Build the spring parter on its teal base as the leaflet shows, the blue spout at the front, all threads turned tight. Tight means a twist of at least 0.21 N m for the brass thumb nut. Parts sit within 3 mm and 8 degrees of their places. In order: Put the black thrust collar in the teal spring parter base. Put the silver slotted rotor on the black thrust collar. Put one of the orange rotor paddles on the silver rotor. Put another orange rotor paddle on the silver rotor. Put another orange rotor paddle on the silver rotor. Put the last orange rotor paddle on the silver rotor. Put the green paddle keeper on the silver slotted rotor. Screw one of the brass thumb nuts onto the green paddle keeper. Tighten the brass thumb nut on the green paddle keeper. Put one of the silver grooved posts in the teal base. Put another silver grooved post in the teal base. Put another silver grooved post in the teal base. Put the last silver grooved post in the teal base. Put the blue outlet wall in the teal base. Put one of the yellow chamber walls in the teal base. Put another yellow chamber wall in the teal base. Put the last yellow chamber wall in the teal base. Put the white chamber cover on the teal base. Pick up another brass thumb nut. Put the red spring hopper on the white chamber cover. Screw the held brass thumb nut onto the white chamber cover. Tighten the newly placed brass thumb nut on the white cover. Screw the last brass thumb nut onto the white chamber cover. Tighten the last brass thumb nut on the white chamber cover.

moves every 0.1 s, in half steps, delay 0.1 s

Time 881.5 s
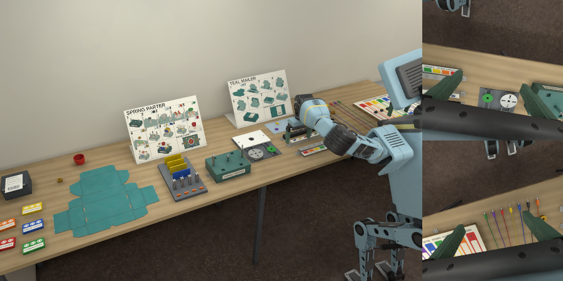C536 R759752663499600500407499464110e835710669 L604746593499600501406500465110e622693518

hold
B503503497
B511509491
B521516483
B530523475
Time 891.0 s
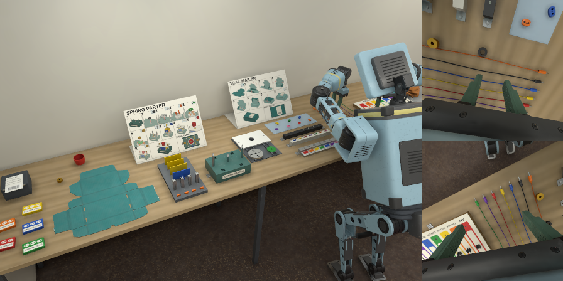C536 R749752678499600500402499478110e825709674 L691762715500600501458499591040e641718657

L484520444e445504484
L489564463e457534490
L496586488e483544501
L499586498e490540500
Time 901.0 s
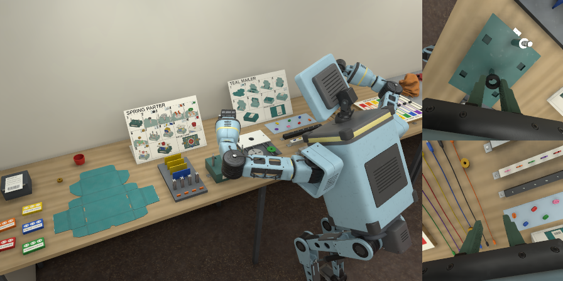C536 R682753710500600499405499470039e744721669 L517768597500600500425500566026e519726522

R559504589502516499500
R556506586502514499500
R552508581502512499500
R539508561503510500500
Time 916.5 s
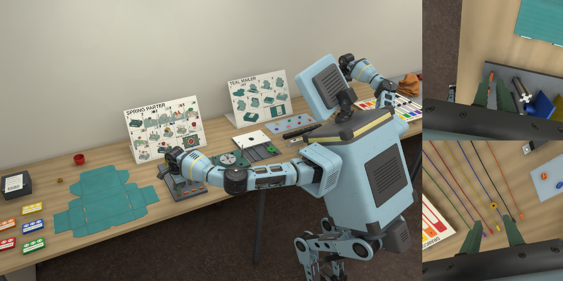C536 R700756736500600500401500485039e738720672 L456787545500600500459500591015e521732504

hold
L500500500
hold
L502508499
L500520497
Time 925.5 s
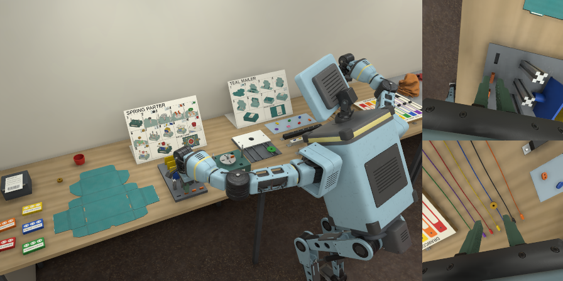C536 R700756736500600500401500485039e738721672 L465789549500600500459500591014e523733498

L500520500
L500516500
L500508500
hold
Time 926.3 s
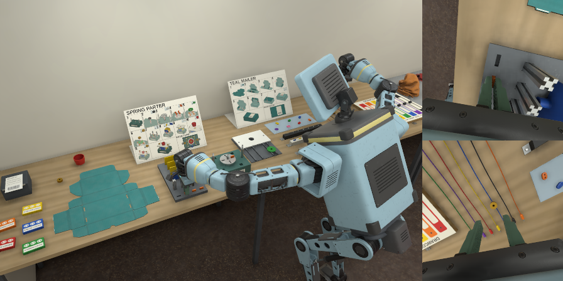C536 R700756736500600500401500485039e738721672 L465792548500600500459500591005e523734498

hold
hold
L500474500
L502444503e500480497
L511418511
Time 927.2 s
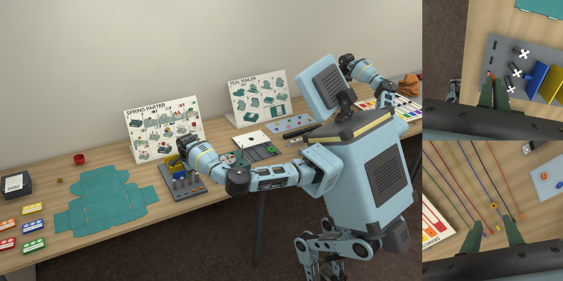C536 R700756736500600500401500485039e738721672 L474768557500600500459500591005e522727499

L571460569
L576470572e496484528
L576476572500498500500e494480535
L578478574
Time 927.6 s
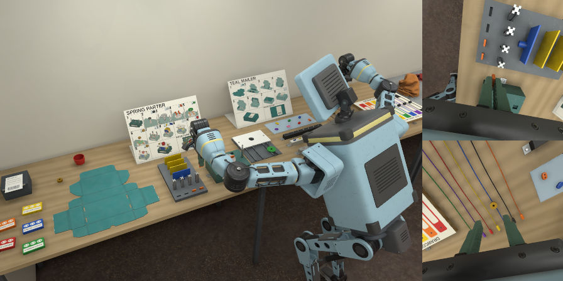C536 R700756736500600500401500485039e738721672 L488762571500600500459500591005e521724505

L576482575
L576494575
L574510572
L558542556
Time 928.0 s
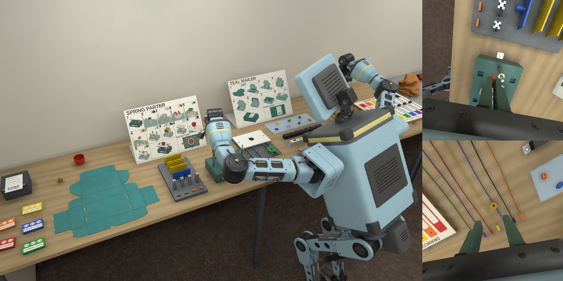C536 R700756736500600500401500485039e738721672 L506760590500600500458500591005e520723516

L537570535e496516518
L518566517e498512504
L505544504e500512500
L500522500
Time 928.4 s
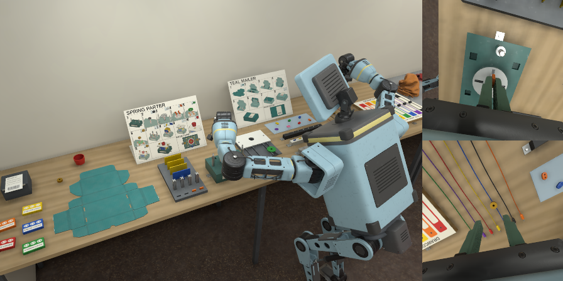C536 R699756736500600500401500485039e738720672 L512772595500600500458500591005e519726518

hold
L499502498
hold
hold
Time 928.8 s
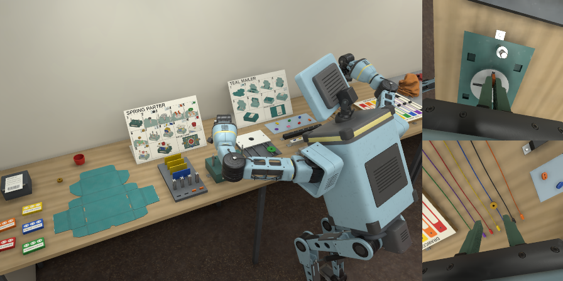C536 R700756736500600500401500485039e738720672 L511773594500600500458500591005e519727518

hold
L500502500
L497506500
L497510500502502499500
L500510500
L500508500500500500500
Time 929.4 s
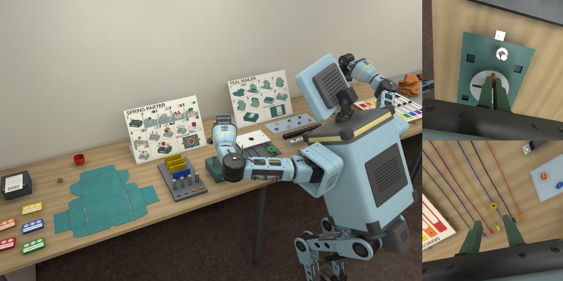C536 R700756736500600500401500485039e738720672 L511775594501600501459499591005e519727518

L500510500
L500508500
L500504500
hold
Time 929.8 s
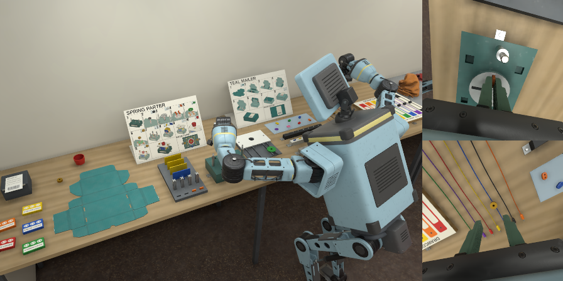C536 R700756736500600500401500485039e738720672 L511777594501600501459500591005e519728518

hold
L500500500500500500510
L500500500500500500509
hold
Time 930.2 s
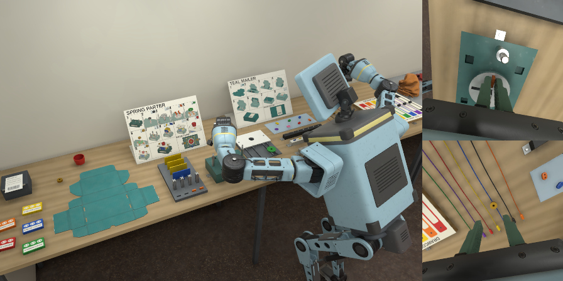C536 R700756736500600500401500485039e738720672 L511777594501600501459500591015e519728518

hold
hold
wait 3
L500476500
L499450498
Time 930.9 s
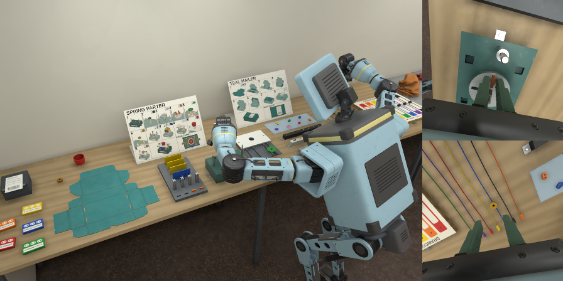C536 R700756736500600500401500485039e738720672 L511776594501600501459500591014e519727518

L489428489
L478420474
L457436455
L441466437e506488455
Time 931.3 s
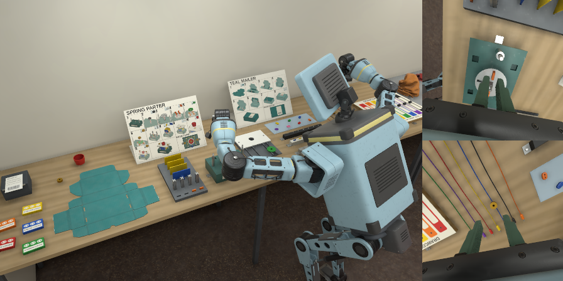C536 R700756736500600500401500485039e738720672 L506759589500600501459499591014e520723515

L434492427
L432506426
L434518427
L435524429
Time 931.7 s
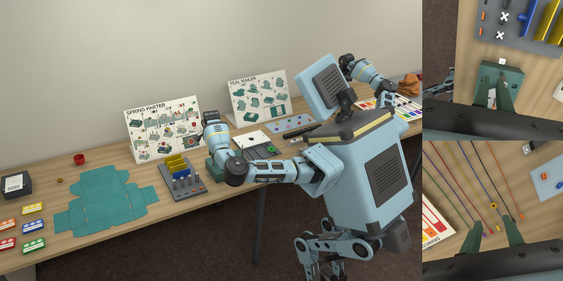C536 R700756736500600500401500485039e738721672 L493759574501600501459499591014e521725504

L436532431498500501500
L439540434
L446556440
L456572453
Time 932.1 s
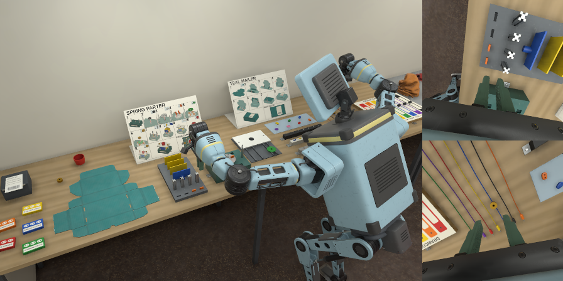C536 R700756736500600500401500485039e738721672 L480767559500600500459500591014e523728497

L471582469
L485582484
L495564494
L499542498e499502498
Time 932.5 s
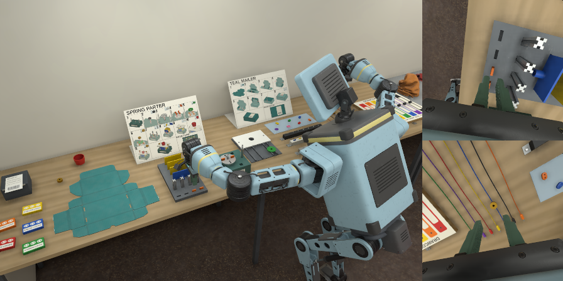C536 R700756736500600500401500485039e738721672 L474785553500600500459500591014e524732494

L500520500
hold
hold
hold
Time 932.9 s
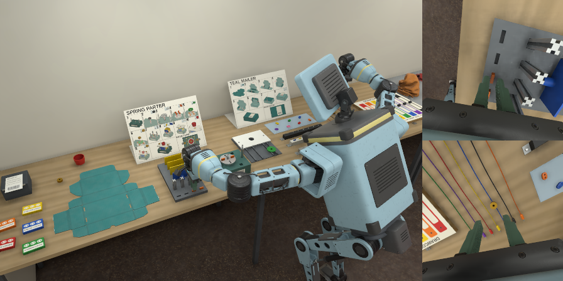C536 R700756736500600500401500485039e738721672 L474788553500600500459500591014e524732494

L500510500
L500518500
L500520500
L500516500
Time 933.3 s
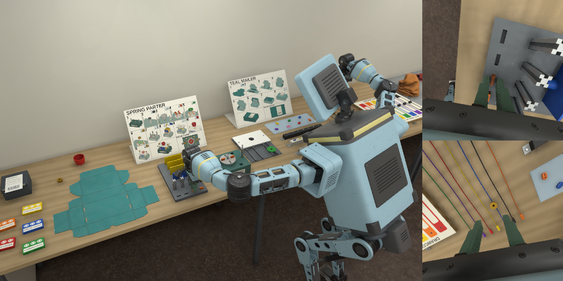C536 R700756736500600500401500485039e738721672 L474791553500600500459500591014e524733494

hold
hold
L501500502500500500486
hold
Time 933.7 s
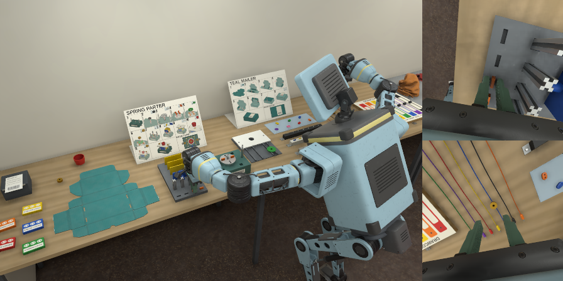C536 R700756736500600500401500485039e738721672 L474792553500600500459500591008e524733494

L500500500
hold
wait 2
L500474500
L501446502500496500500
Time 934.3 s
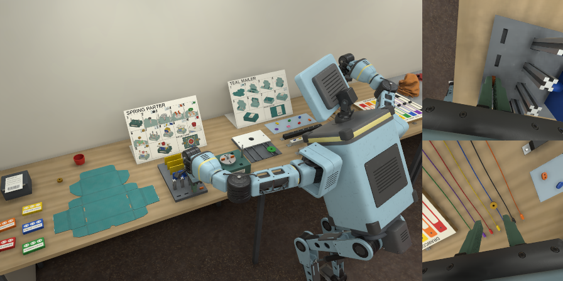C536 R700756736500600500401500485039e738721672 L474790553500600500459500591005e524732494

L505420506500478500500
L510406513500460500500
L521404527500450500500
Re498500501 L532414541497448500500e492474526
